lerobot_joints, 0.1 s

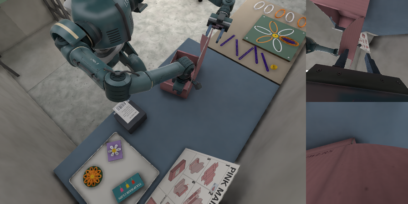R joints 97 13 -110 85 -81 72 -117, 474 -22 47, 0 0 -100, 12 -99 0, 9. L joints 65 69 -68 85 156 -69 95, 487 253 195, 10 -96 -27, 99 11 -3, 50. Torso joints 319. Base. Camera 614 -436 782, -27 35 -90, 83 56 -4
{"right_j1.pos": 96.9, "right_j2.pos": 13.3, "right_j3.pos": -110.3, "right_j4.pos": 85.2, "right_j5.pos": -81.3, "right_j6.pos": 72.3, "right_j7.pos": -117.4, "right_grip.pos": 9, "left_j1.pos": 65.0, "left_j2.pos": 68.6, "left_j3.pos": -68.2, "left_j4.pos": 85.2, "left_j5.pos": 155.6, "left_j6.pos": -68.9, "left_j7.pos": 95.0, "left_grip.pos": 45, "t1.pos": 319.2, "forward.pos": 0.0, "left.pos": 0.0, "turn_left.pos": 0.0}

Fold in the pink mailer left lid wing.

{"right_j1.pos": 96.8, "right_j2.pos": 13.0, "right_j3.pos": -110.4, "right_j4.pos": 84.7, "right_j5.pos": -81.2, "right_j6.pos": 72.4, "right_j7.pos": -117.1, "right_grip.pos": 8, "left_j1.pos": 62.1, "left_j2.pos": 66.6, "left_j3.pos": -64.4, "left_j4.pos": 87.4, "left_j5.pos": 152.7, "left_j6.pos": -66.3, "left_j7.pos": 97.7, "left_grip.pos": 47, "t1.pos": 319.3, "forward.pos": 0.0, "left.pos": 0.1, "turn_left.pos": 0.0}
